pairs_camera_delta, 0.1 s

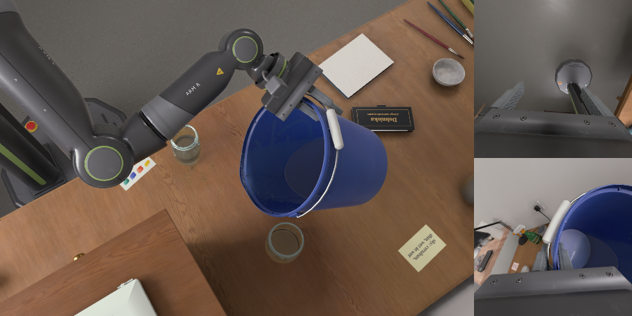R 173 -79 819, 81 50 31, -58 77 27, 18. L -513 -762 937, -1 37 93, 53 79 -31, 110. Camera 1053, 1 -37 -93

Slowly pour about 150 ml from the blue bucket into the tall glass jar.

R: position x=+32 y=+35 z=-15 rotation rx=-0.7 ry=+1.1 rz=+1.7 grip=-17 | L: position x=-1 y=+0 z=+0 rotation rx=+0.0 ry=+0.1 rz=+0.0
